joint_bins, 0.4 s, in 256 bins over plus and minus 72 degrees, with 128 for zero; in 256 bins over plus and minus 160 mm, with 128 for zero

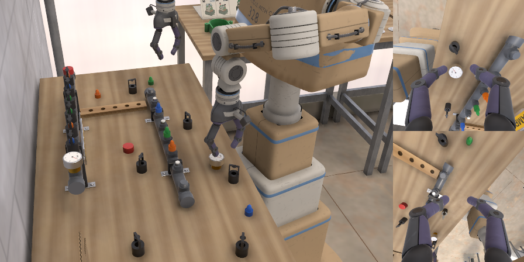R joints 121 42 -115 135 -72 13 -15, 290 -268 181, 0 0 -100, -96 -27 0, 35, tips 0 -27 146, 0 25 146. L joints 103 21 -114 114 -68 2 10, 333 176 99, 0 0 -100, 99 14 0, 45, tips 0 31 146, 0 -30 146. Torso joints 569. Base. Camera 887 1036 840, -40 -73 -56, -88 47 1

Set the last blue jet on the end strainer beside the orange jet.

128 128 128 128 128 128 128 72 128 128 128 128 128 128 130 139 125 131 129 127 111 91 128 128 128 128 128 128 128 128 128 128
